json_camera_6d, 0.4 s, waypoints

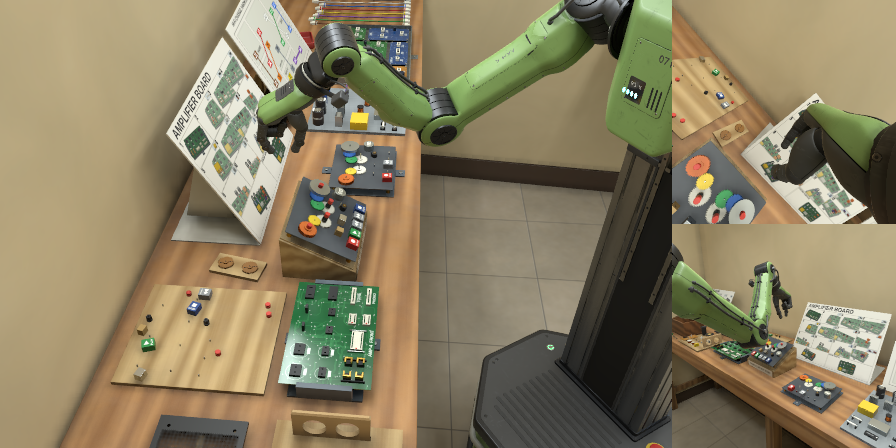R -99 -142 1196, 1 64 77, -100 6 -4, 17, tips 15 24 124, 15 69 125, 7 43 74, -10 40 66. Base. Camera 894, -2 -77 -64
{"arm": {"position": [-0.099, -0.142, 1.196], "rotation": [0.072, 0.767, -0.638, -0.997, 0.061, -0.040], "gripper": 0.017, "thumb": [0.015, 0.024, 0.124], "index": [0.015, 0.069, 0.125], "middle": [0.007, 0.043, 0.074], "ring": [-0.010, 0.040, 0.066]}, "base": [0.000, 0.000, 0.000]}

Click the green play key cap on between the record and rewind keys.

{"arm": {"position": [-0.098, -0.142, 1.196], "rotation": [0.076, 0.770, -0.634, -0.997, 0.065, -0.041], "gripper": 0.016, "thumb": [0.015, 0.024, 0.124], "index": [0.015, 0.068, 0.125], "middle": [0.006, 0.044, 0.073], "ring": [-0.010, 0.040, 0.065]}, "base": [0.110, 0.011, 0.215]}
